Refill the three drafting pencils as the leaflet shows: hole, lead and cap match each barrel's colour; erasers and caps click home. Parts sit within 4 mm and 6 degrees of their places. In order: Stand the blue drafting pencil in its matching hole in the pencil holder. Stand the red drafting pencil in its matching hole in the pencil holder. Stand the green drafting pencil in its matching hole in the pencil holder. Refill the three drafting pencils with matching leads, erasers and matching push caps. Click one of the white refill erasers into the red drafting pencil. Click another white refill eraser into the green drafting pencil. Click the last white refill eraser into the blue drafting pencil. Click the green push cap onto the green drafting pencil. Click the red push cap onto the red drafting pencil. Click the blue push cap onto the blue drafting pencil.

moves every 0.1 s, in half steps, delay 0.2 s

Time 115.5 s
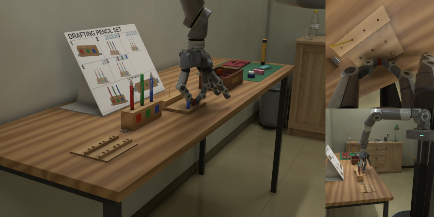C517 R526595597500600500591500541006t500484676i530612667m500513678r470615665e506459527

R494454491i500493504r500492505
R479434478500500498500i500492504r500492505
R458422456i500493504r500492505
R439414435i500494503r500492504
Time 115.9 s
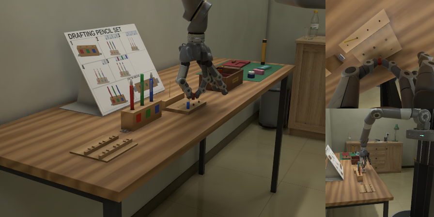C517 R523583593500600500591500541005t500484676i530603673m500513678r470604672e504451523

R430410423i500494503r500495502
R425414416
R422418414i500496501r500497501
R420434413
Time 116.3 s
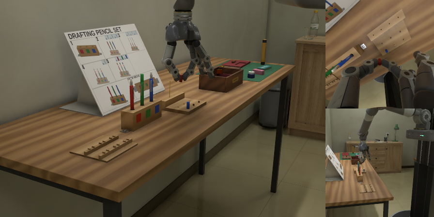C517 R507564576500600501591500541005t500484676i530597676m500513678r470597675e498434503

R420454413
R420476415
R420490415e491492422
R426500422e491502430
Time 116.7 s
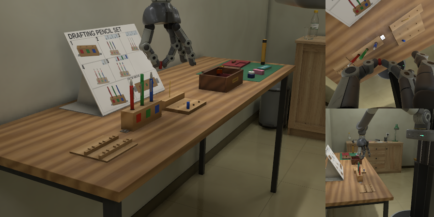C517 R492555559500600501591499541005t500484676i530594676m500513678r470595676e496424483

R436508430
R454512448
R473512471
R489508488
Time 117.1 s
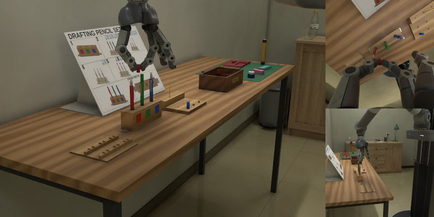C517 R477557543501600500591499541005t500484676i530594676m500513678r470595676e494424470

R497504497
hold
hold
hold
